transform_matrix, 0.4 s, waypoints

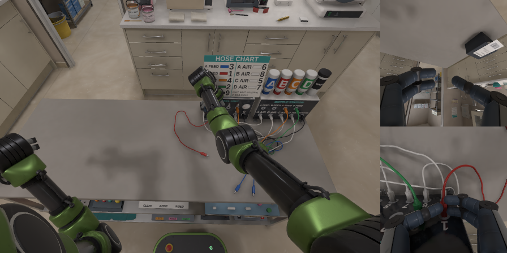R 720 -109 940, 3 1 -100, -4 100 0, 3, tips 0 -10 126, 12 9 130, -12 11 131. L 413 582 1107, 59 34 -73, -45 89 6, 27, tips 0 22 129, 12 -21 131, -12 -22 131. Base. Head 0 54. Camera 108 2 1665, 58 0 -82, 0 -100 0
right matrix: -0.999 -0.044 0.032 0.720 -0.044 0.999 0.006 -0.109 -0.033 0.004 -0.999 0.940; gripper: 0.003; thumb: 0.000 -0.010 0.126; index: 0.012 0.009 0.130; middle: -0.012 0.011 0.131
left matrix: -0.673 -0.449 0.588 0.413 -0.294 0.892 0.344 0.582 -0.679 0.059 -0.732 1.107; gripper: 0.027; thumb: 0.000 0.022 0.129; index: 0.012 -0.021 0.131; middle: -0.012 -0.022 0.131
base: 0.000 0.000 0.000
head: -0.002 0.950

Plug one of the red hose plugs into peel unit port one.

right matrix: -0.998 -0.036 0.042 0.709 -0.036 0.999 0.004 -0.115 -0.042 0.002 -0.999 0.966; gripper: 0.029; thumb: 0.000 -0.023 0.130; index: 0.012 0.022 0.131; middle: -0.012 0.021 0.131
left matrix: -0.524 -0.785 0.329 0.426 -0.619 0.617 0.487 0.569 -0.585 0.051 -0.809 1.089; middle: -0.012 -0.021 0.131
head: 0.001 0.950
